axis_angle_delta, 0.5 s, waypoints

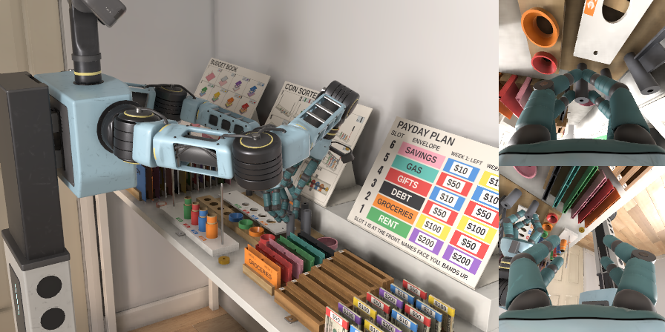R 438 -293 251, -27 32 -91, -77 -64 0, 60, tips 19 -38 131, 19 38 131, -19 38 131, -19 -38 131. L 525 -128 75, 9 -33 -94, 97 26 0, 0, tips 19 7 131, 19 -7 131, -19 -17 131, -19 17 131. Base. Camera -395 -1441 788, 49 80 -34, 85 -52 0

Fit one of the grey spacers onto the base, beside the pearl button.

right position: 0.0 0.0 0.0; rotation: -0.24 0.54 -0.80 0.3; gripper: 6.0; thumb: 0.0 -0.1 0.0; index: 0.0 0.0 0.0; middle: 0.0 0.0 0.0; ring: 0.0 -0.1 0.0
left position: 0.0 -0.1 2.6; rotation: -0.12 0.99 0.10 0.1; thumb: 0.0 -0.1 -0.1; index: 0.0 0.4 -0.3; middle: 0.0 0.5 -0.2; ring: 0.0 -0.5 -0.2
base: 0.0 0.0 0.0
